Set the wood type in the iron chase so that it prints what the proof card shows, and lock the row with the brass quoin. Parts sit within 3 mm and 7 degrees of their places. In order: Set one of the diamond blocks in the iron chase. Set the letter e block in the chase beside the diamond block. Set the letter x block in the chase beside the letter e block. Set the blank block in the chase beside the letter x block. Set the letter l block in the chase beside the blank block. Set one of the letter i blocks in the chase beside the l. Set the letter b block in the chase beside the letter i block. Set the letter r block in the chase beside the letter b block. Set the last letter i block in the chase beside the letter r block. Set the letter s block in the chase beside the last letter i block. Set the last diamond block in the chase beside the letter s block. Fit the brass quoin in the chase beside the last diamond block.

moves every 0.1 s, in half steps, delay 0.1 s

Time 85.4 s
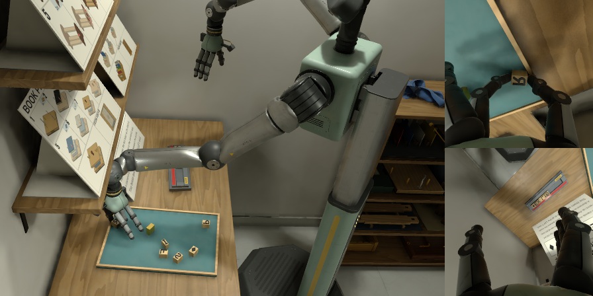C538 R505697630501600500446500416126t500425645i523574647m500574647r477574647e576608653 L428794510500600500419500558026t500523645i523398629m500480647r477397629e511720523

Lt500489496i500506505m500519493
Li500506505r500506505
Lt500488496i500506505r500506505e487488506
L504492500i500506505r500506505e484482509
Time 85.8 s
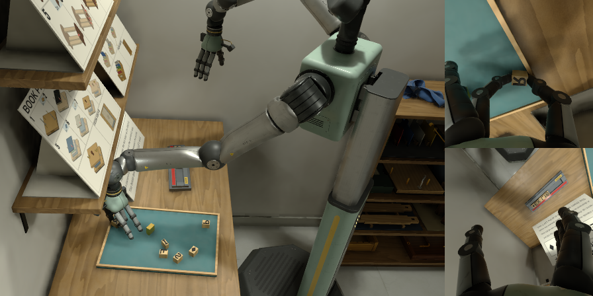C538 R505697630501600500446500416126t500425645i523574647m500574647r477574647e576608653 L428794510500600500419500558023t500522645i523402633m500482646r477403633e512720523

L504472501i500507505r500507505
L506452500500504500500i500507504r500507505
L518444502500524500500i500507504r500504503
L531450507500548500500i500507504r500504502
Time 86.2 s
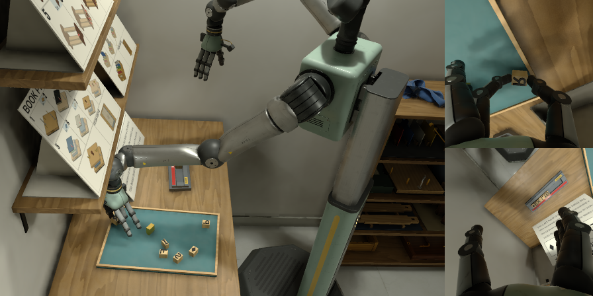C538 R505697630501600500446500416126t500425645i523574647m500574647r477574647e576608653 L428789510500600500419500559023t500522645i523410639m500482646r477410639e511720523

L545470512500568500500i500507504r500502501
L553486513500582500500i500507504r500501500
L555496512500586500500i500507503r500503501
L556498515501588498500
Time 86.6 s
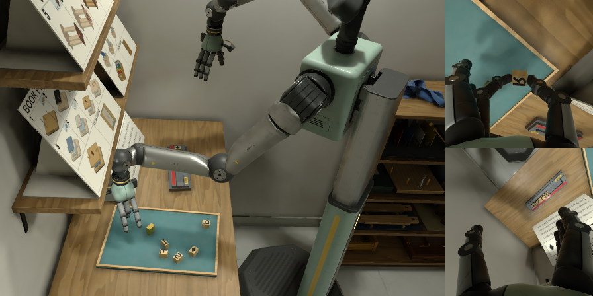C538 R505697630501600500446500416126t500425645i523574647m500574647r477574647e576608653 L436782512499600500455500589023t500522645i523417643m500482646r477413641e521728514

L555498514501588498500r500505503
L555496514502588501500r500506503
L554498516502586501500
L549498516500586500500
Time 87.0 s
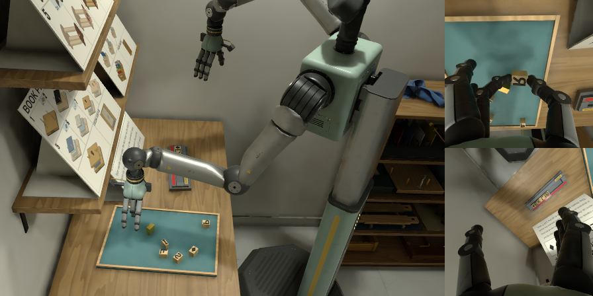C538 R505697630501600500446500416126t500425645i523574647m500574647r477574647e576608653 L447782515500600500520500598023t500522645i523422645m500482646r477418643e533736510

L546498519500588500500
L541498522500588500500
L535498526500586500500
L531498531500586500500
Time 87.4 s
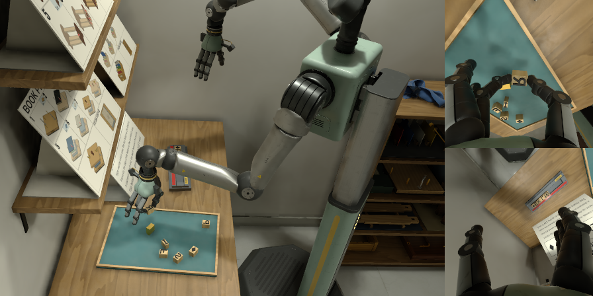C538 R505697630501600500446500416126t500425645i523574647m500574647r477574647e576608653 L457782519500600500576500565023t500522645i523422645m500482646r477421645e544741510

L524496532500586500500
L522496534500586500500
L518498537502586501500
L514498542502586501500
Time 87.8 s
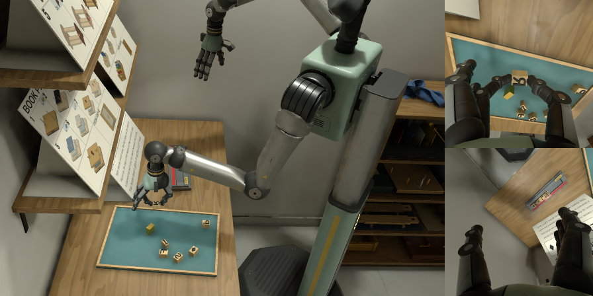C538 R505697630501600500446500416126t500425645i523574647m500574647r477574647e576608653 L462782526500600500600500505023t500522645i523422645m500482646r477421645e550743514

L509496546500586500500
L507496545500586500500
L506498547500586500500
L503498548502586501500
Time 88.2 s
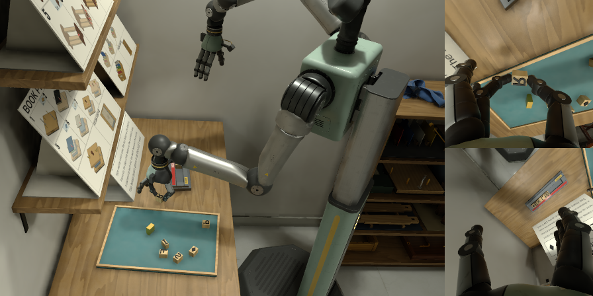C538 R505697630501600500446500416126t500425645i523574647m500574647r477574647e576608653 L464782536500600500582500443023t500522645i523422645m500482646r477421645e552743520

L503496548502588501500
L504496546500586500500
L503496548499586502500
L503498548501586503500
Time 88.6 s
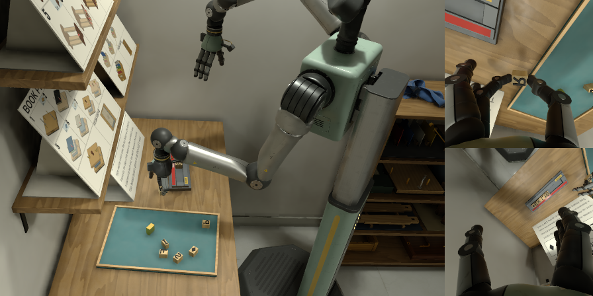C538 R505697630501600500446500416126t500425645i523574647m500574647r477574647e576608653 L465782546501600500530500405023t500522645i523422645m500482646r477421645e551743527

L505498549502586501500
L507496551500586500500
L510498555500588500500
L515500559500588500500
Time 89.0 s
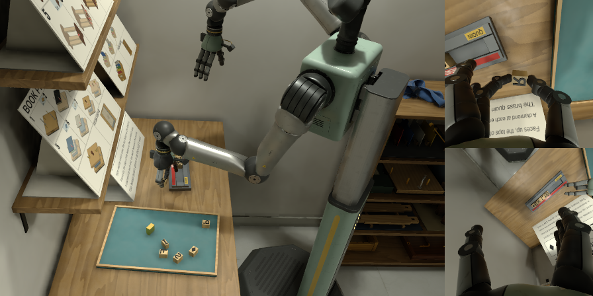C538 R505697630501600500446500416126t500425645i523574647m500574647r477574647e576608653 L466782557500600500465500406023t500522645i523422645m500482646r477421645e550742534

L520502567500586500500
L526502574500584500500
L537504584502578501500
L544508589502570501500
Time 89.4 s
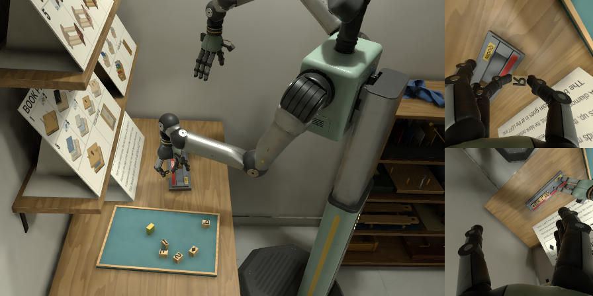C538 R505697630501600500446500416126t500425645i523574647m500574647r477574647e576608653 L470782572500600500415500447023t500522645i523422645m500482646r477421645e550740540

L541506575502552501500
L530504552500532500500
L518502526500516500500
L508500507
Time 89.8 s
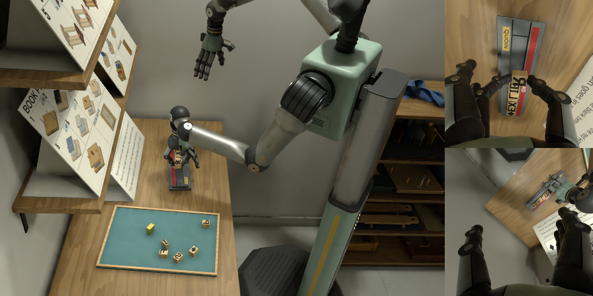C538 R505697630501600500446500416126t500425645i523574647m500574647r477574647e576608653 L478784587500600500401500485023t500522645i523422645m500482646r477421645e552739545

L503498499
hold
hold
hold
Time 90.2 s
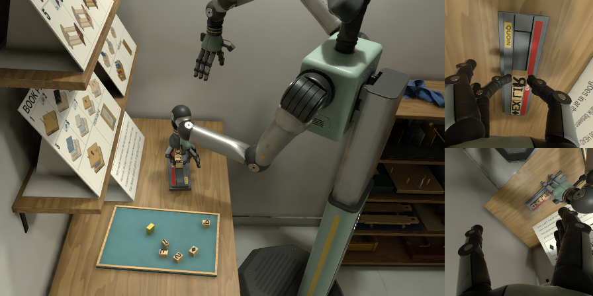C538 R505697630501600500446500416126t500425645i523574647m500574647r477574647e576608653 L478784588500600500401500487023t500522645i523422645m500482646r477421645e552739545

hold
L501500498
hold
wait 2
L502508501
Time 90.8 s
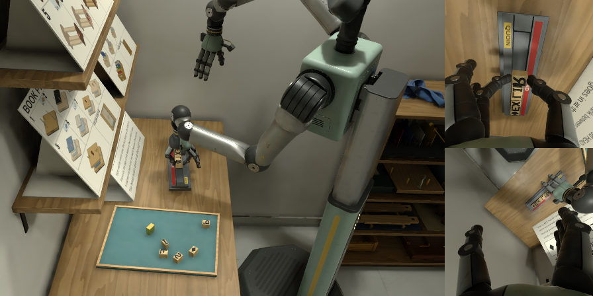C538 R505697630501600500446500416126t500425645i523574647m500574647r477574647e576608653 L478785588500600500401500487023t500522645i523422645m500482646r477421645e552739545

L504520501
L504522501
L504518501
L502516501
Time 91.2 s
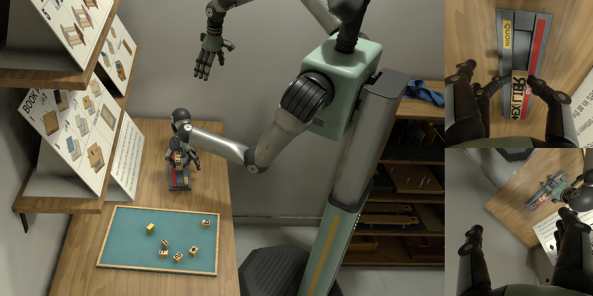C538 R505697630501600500446500416126t500425645i523574647m500574647r477574647e576608653 L478789589500600500401500487023t500522645i523422645m500482646r477421645e551739543

L502512501
L503506503
L502502505t500491497m500513496r500501500
L500498506t500497499m500504499
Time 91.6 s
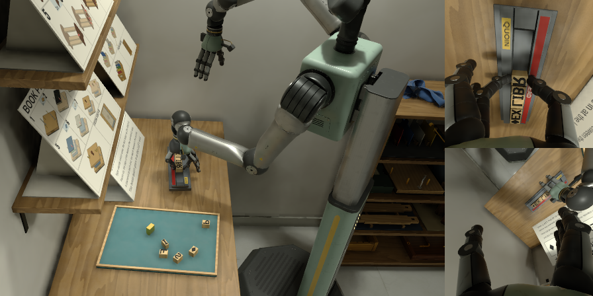C538 R505697630501600500446500416126t500425645i523574647m500574647r477574647e576608653 L479791589500600500401500487023t500522645i523422645m500482646r477421645e551740542

L500496504t500501500m500499500r500499500
Lr500499500
L502498501t500501500
Lt500501500m500500499
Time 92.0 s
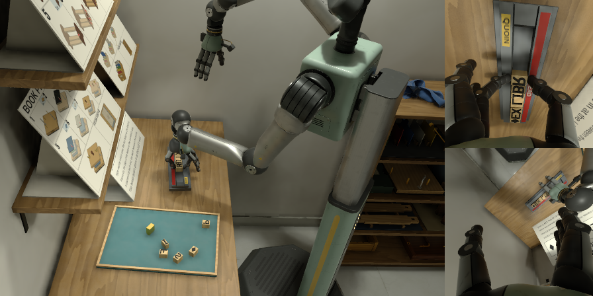C538 R505697630501600500446500416126t500425645i523574647m500574647r477574647e576608653 L478791590500600500401500487026t500523645i523422645m500480647r477421645e550739542

Lt500503500i500498499m500497500r500499499
Lt500505500m500495500
hold
L503494499t500502500i500490495r500489494
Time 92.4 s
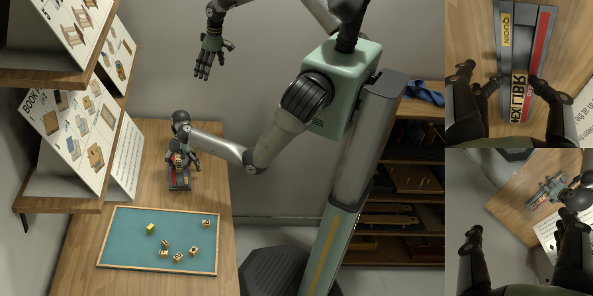C538 R505697630501600500446500416126t500425645i523574647m500574647r477574647e576608653 L478791590500600500401500487032t500527645i523421644m500477646r477421644e550739542

L503478499i500484491m500498500r500486492
L501460496500496500500r500486492
L495456479500482500500i500488492r500487491
L488466457500464500500i500490493m500499500r500490492
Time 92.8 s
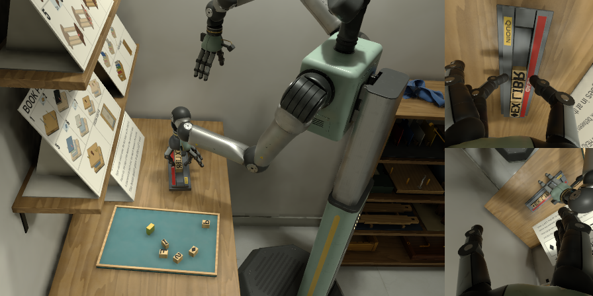C538 R505697630501600500446500416126t500425645i523574647m500574647r477574647e576608653 L478786589500600501401500484036t500528645i523407636m500474646r477407637e551739544

L484480445501454498500i500492494r500493494
L481488442501450498500t500501500m500499500r500496496
L483492436498448499500i500498498
L488494434498448499500r500498499
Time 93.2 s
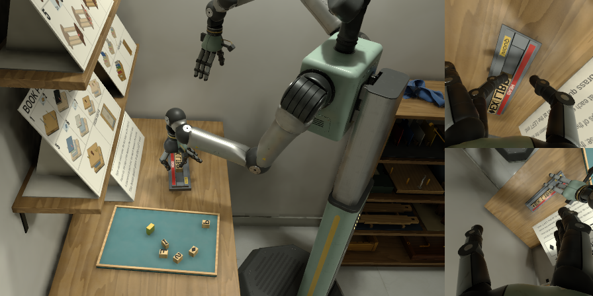C538 R505697630501600500446500416126t500425645i523574647m500574647r477574647e576608653 L474782577501600501413501452037t500528645i523398630m500474646r477399630e552740543

L495496428500448500500
L499496421500448500500i500497498m500499500
L507496413501448498500
L512498409501448498500i500497497
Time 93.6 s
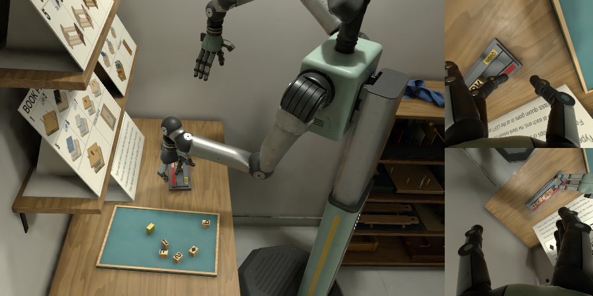C538 R505697630501600500446500416126t500425645i523574647m500574647r477574647e576608653 L472781561501600502438502421038t500529645i523399631m500473647r477397629e555742538

L518500406500450500500i500499499
L519500403500450500500t500501500
L517500402500448500500
L516500404500448500500
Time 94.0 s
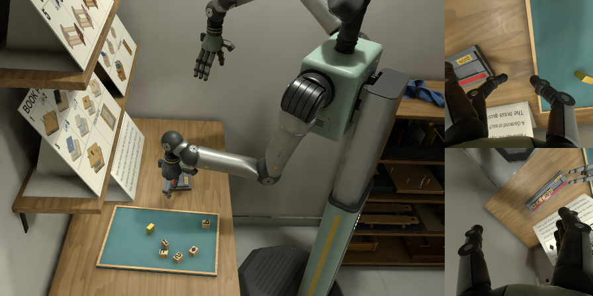C538 R505697630501600500446500416126t500425645i523574647m500574647r477574647e576608653 L475781540501600504473504404039t500529645i523397629m500473647r477397629e561744534

L513500407500448500500
L508500409500448500500
L503500412500448500500
L502502415500450500500
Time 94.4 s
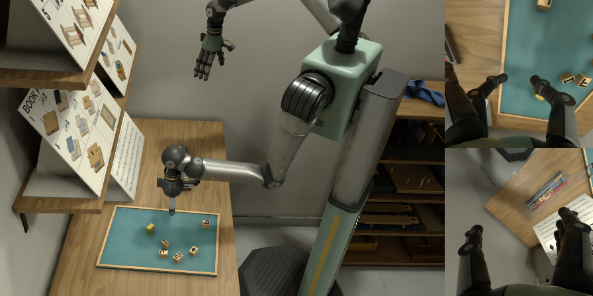C538 R505697630501600500446500416126t500425645i523574647m500574647r477574647e576608653 L476782520499600505512505401039t500529645i523397629m500473647r477397629e564745530

L499504416500450500500
L496504418500448500500
L493502421500448500500
L492502424499450502500
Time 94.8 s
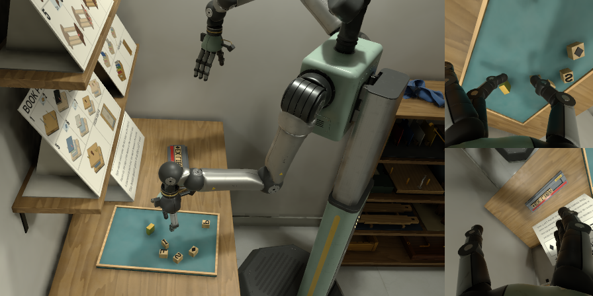C538 R505697630501600500446500416126t500425645i523574647m500574647r477574647e576608653 L475783502498600505549505413039t500529645i523397629m500473647r477397629e561745525

L495502438499460502500
L497502456500472500500
L500500477498484499500
hold
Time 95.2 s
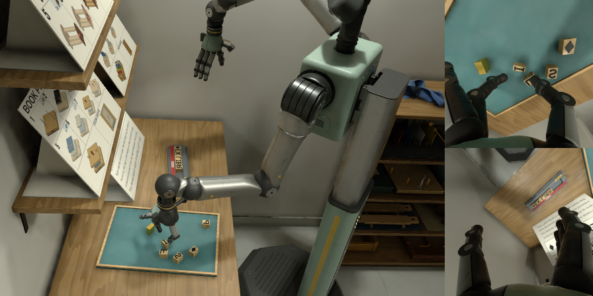C538 R505697630501600500446500416126t500425645i523574647m500574647r477574647e576608653 L473784490497600505570506429039t500529645i523397629m500473647r477397629e558745520

hold
hold
L502498501
hold
L502510505
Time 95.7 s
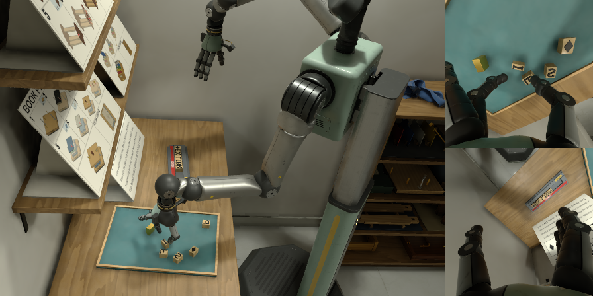C538 R505697630501600500446500416126t500425645i523574647m500574647r477574647e576608653 L473784489497600504571505430039t500529645i523397629m500473647r477397629e558745519

L504524512
L504530512
L502528507t500499500m500501500
L501526503t500495500m500505500
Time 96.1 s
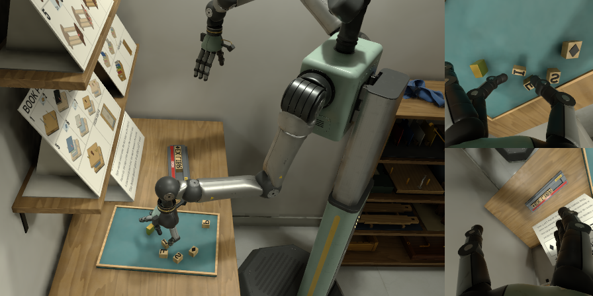C538 R505697630501600500446500416126t500425645i523574647m500574647r477574647e576608653 L474788491497600504571505430039t500529645i523397629m500473647r477397629e560745519

L502524501
L504516501t500495500m500505500
L504506501t500495500m500505500
L502500501t500495500m500504500
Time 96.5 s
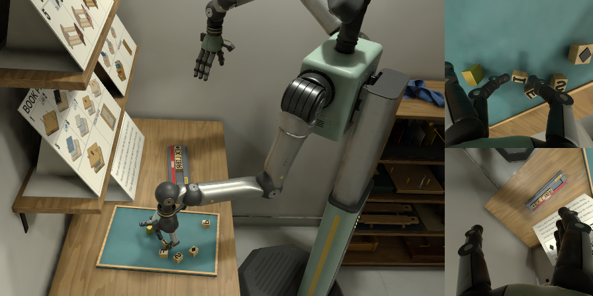C538 R505697630501600500446500416126t500425645i523574647m500574647r477574647e576608653 L473794491497600504571505430031t500525645i523397629m500477647r477397629e561745519

Lt500498499i500501501m500504499r500501501
L503498499t500494498i500504504m500510497r500503503
Lt500490497i500506505m500517494r500506505
L502496501t500489497i500506505m500517494r500507506
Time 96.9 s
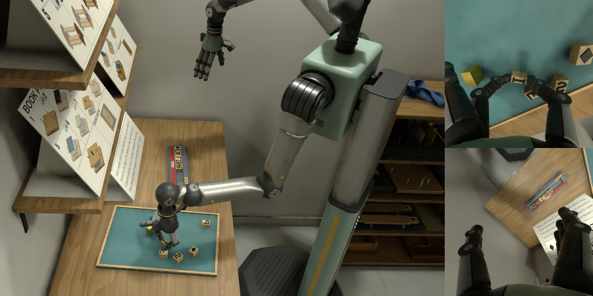C538 R505697630501600500446500416126t500425645i523574647m500574647r477574647e576608653 L473794491497600504571505430025t500523644i523398630m500480646r477398630e561745519

L502476501t500488496i500506505r500507506
L503454503i500506505m500516494r500506505
L504446518501494503500i500507505r500507505
L504448542502488501500
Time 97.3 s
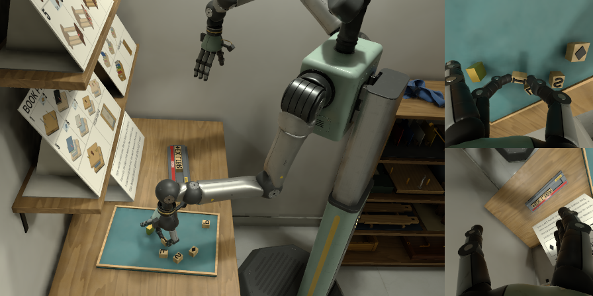C538 R505697630501600500446501416126t500425645i523574647m500574647r477574647e576608653 L474790491497600504571505430023t500522644i523405635m500481646r477405636e560745519

L504466570500480500500
L506486594500472500500i500504503
L507498607500468500500i500505503r500499499
L507498609500466500500
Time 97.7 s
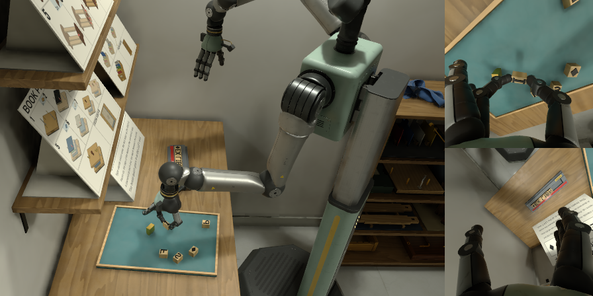C538 R505697630501600500446501416126t500425645i523574647m500574647r477574647e576608653 L474783505496600503580506441023t500522644i523411640m500481646r477413642e564746520

L507498607500466500500i500501500
L507498607502468501500i500501500
L505498606502468501500i500502501
L505496608503468499500i500504502
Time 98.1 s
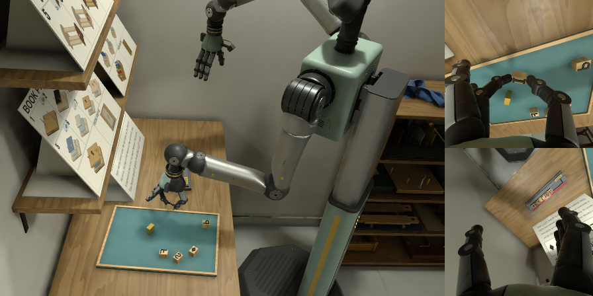C538 R505697630501600500446501416126t500425645i523574647m500574647r477574647e576608653 L476783529495600501592505462023t500522644i523415642m500481646r477416643e566746518

L505498608503468499500
L505498608502466501500
L507500607502466501500i500503501
L507500607502468501500
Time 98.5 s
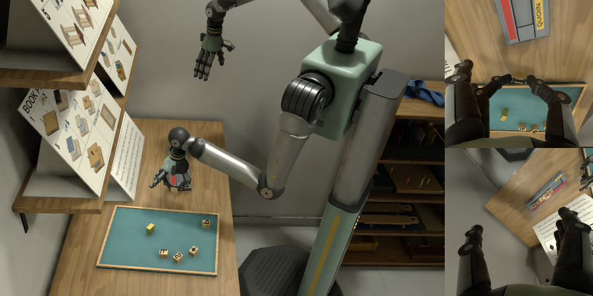C538 R505697630501600500446501416126t500425645i523574647m500574647r477574647e576608653 L477783552495600500599505486023t500522644i523418643m500481646r477416643e561745517

L507502607502468501500
L506502605500468500500i500502501
L507502586500474500500
L505500562502482501500
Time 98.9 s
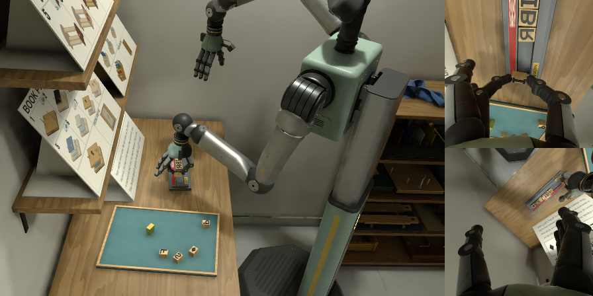C538 R505697630501600500446500416126t500425645i523574647m500574647r477574647e576608653 L478784575495600499599505511023t500522644i523421644m500481646r477416643e552743523

L503500533502490501500
L503498510
L503498499502500501500
hold
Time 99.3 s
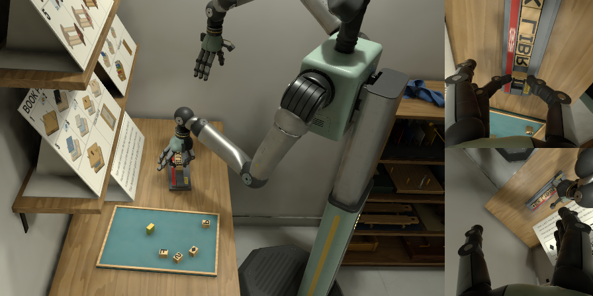C538 R505697630501600500446500416126t500425645i523574647m500574647r477574647e576608653 L478784584495600498598505520023t500522644i523422645m500481646r477416643e549742527

L502500501
L502508505500502500500
L501518509
L502522507500502500500
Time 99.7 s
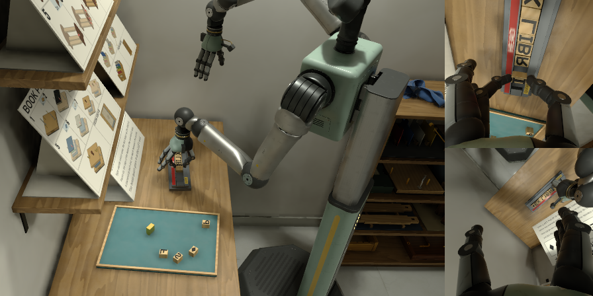C538 R505697630501600500446500416126t500425645i523574647m500574647r477574647e576608653 L478785584495600499598505519023t500522644i523422645m500481646r477416643e549742527

L503520503
L502518501
L502514501
L501508503
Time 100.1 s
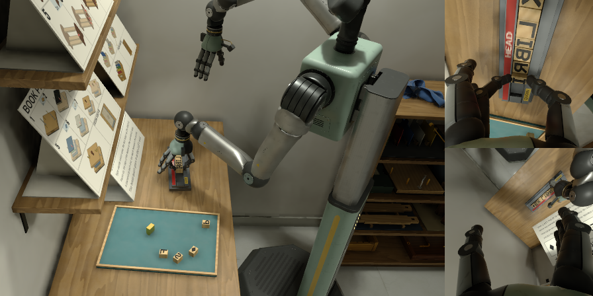C538 R505697630501600500446500416126t500425645i523574647m500574647r477574647e576608653 L478790585495600499598505518023t500522644i523422645m500481646r477416643e550742528

L502502505t500491497m500513495
L502498507t500497499m500505498r500498499
L500496504t500501500m500499500r500499500
L501496503
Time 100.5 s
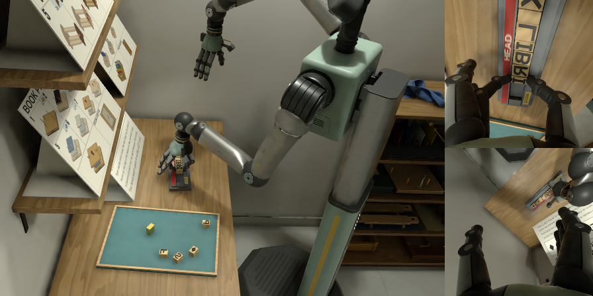C538 R505697630501600500446500416126t500425645i523574647m500574647r477574647e576608653 L478791586495600499598505518023t500522644i523422645m500481646r477416643e550742529

Lt500501500
Lt500501500m500499500
Lt500503500i500495498m500497500r500497498
Lt500505500m500495500
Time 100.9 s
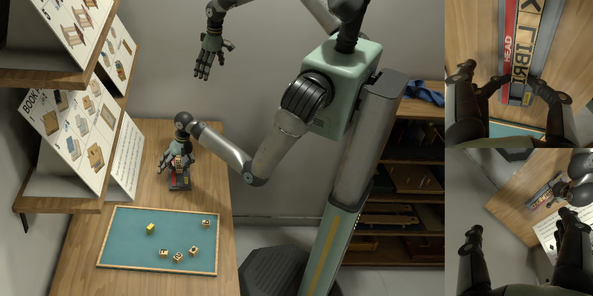C538 R505697630501600500446500416126t500425645i523574647m500574647r477574647e576608653 L478791586495600499598505518027t500523644i523422645m500479646r477416643e550742529

Lt500504500i500495497r500496498
Lt500502500i500488493r500491494
L503482499i500487492r500490493
L501460496i500486490r500490492
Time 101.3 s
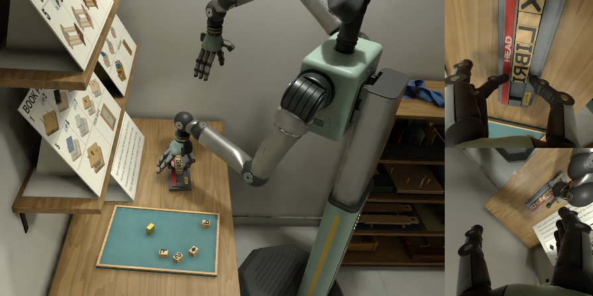C538 R505697630501600500446500416126t500425645i523574647m500574647r477574647e576608653 L478791586495600499598505518035t500527645i523416642m500475646r477411640e550742529

L503456469500494500500i500490492r500492494
L508468433501488498500t500501500i500492493m500499500r500493494
L511484406501482498500i500494495r500494494
L511492395501480498500r500496496
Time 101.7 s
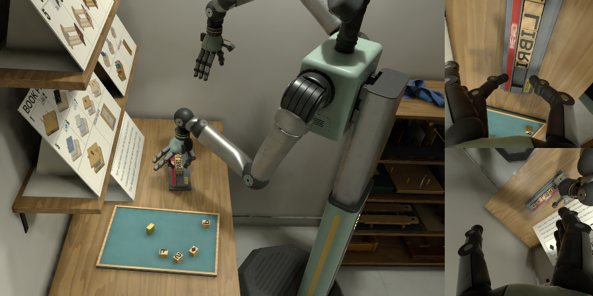C538 R505697630501600500446500416126t500425645i523574647m500574647r477574647e576608653 L479784580495600499597505523036t500527645i523401632m500474646r477401633e551743524

L510498393499478497500
L510498393499478497500t500501500m500499500
L511498395499478497500
L511498395498480499500
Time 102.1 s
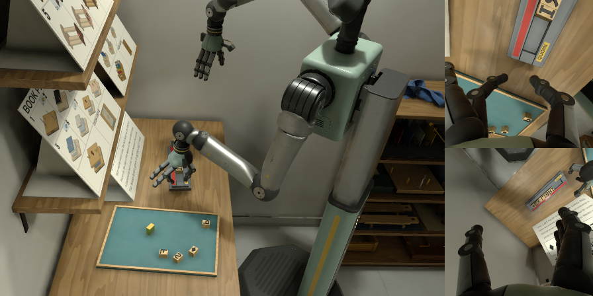C538 R505697630501600500446500416126t500425645i523574647m500574647r477574647e576608653 L480783556497600499592503538037t500528645i523398629m500473646r477398629e558745513

L510500393500480500500
L512500393501478498500
L512498393499478497500
L512498393498478499500t500501500
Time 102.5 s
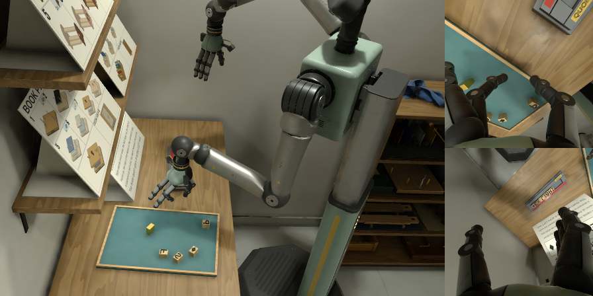C538 R505697630501600500446500416126t500425645i523574647m500574647r477574647e576608653 L482783533498600500585502552038t500529645i523398629m500473646r477398629e566745507

L510500393498478499500
L511502395501480498500
L511500395501480498500
L512502393498478499500
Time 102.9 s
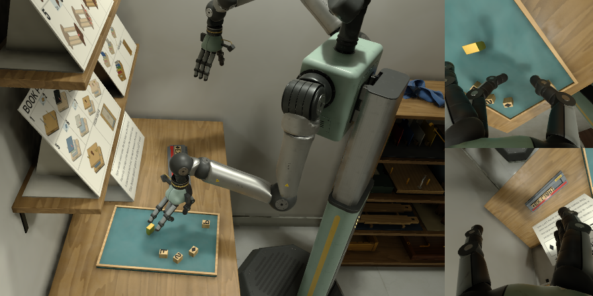C538 R505697630501600500446500416126t500425645i523574647m500574647r477574647e576608653 L483783510499600500576501565039t500529645i523398629m500473646r477398629e571745505

L509502395498478499500
L510500397500480500500
L509500412500482500500
L507500434498486499500
